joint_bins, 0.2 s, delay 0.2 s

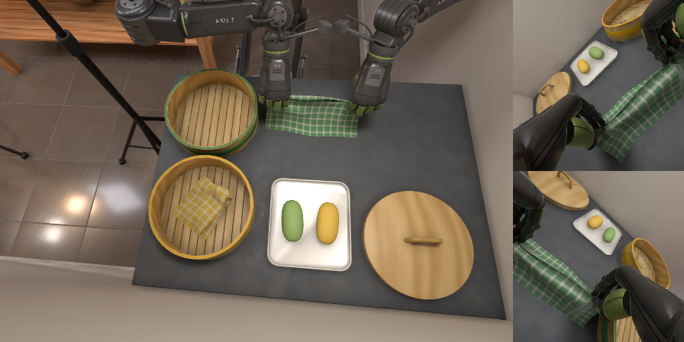R joints 91 -3 -87 100 64 -93 91, 376 139 97, -16 -3 -99, 97 19 -16, 0, tips 16 43 122, 21 56 125, 4 57 124, -12 53 122, -28 55 109. L joints 55 91 -50 136 74 -73 46, 349 330 93, -16 0 -99, -99 2 16, 0, tips 16 -43 122, 20 -57 126, 4 -56 124, -13 -52 121, -28 -54 110. Torso joints 384. Base. Camera 803 195 742, -31 -11 -94, -22 98 -4

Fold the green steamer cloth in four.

117 127 119 107 121 141 110 0 128 128 128 128 128 128 128 128 128 128 128 128 128 128 128 118 109 119 108 110 131 122 1 128 128 128 128 128 128 128 128 128 128 128 128 128 128 128 128 128 128 128
